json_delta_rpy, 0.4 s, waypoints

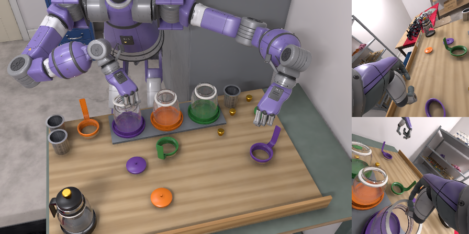R 410 59 174, 8 8 -99, 70 70 11, 0, tips 18 36 106, 19 52 108, 6 45 65, -10 43 57. L 531 498 233, 0 0 -100, -82 58 0, 10, tips 18 -30 106, 18 -65 108, 6 -44 74, -10 -40 66. Base. Camera 1328 247 1125, -67 -2 -74, -3 100 0

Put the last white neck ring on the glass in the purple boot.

{"right": {"position": {"x": -2.1, "y": 1.9, "z": -4.0}, "rotation": {"roll": 0.8, "pitch": 7.5, "yaw": 0.5}, "grip": 0.01, "thumb": {"thumb_x": 0.6, "thumb_y": 3.6, "thumb_z": -1.9}, "index": {"index_x": 0.5, "index_y": -3.6, "index_z": -2.0}, "middle": {"middle_x": 0.0, "middle_y": 0.1, "middle_z": 0.0}, "ring": {"ring_x": 0.0, "ring_y": 0.1, "ring_z": 0.0}}, "left": {"position": {"x": 0.6, "y": 0.9, "z": -0.8}, "rotation": {"roll": -0.1, "pitch": 0.3, "yaw": -0.7}, "thumb": {"thumb_x": 0.0, "thumb_y": 0.1, "thumb_z": 0.0}, "index": {"index_x": 0.1, "index_y": 0.3, "index_z": -0.5}, "middle": {"middle_x": -0.2, "middle_y": -0.1, "middle_z": -0.2}, "ring": {"ring_x": 0.0, "ring_y": -0.3, "ring_z": -0.6}}, "base": {"forward": -0.1, "left": -0.1, "turn_left": 0.0}}
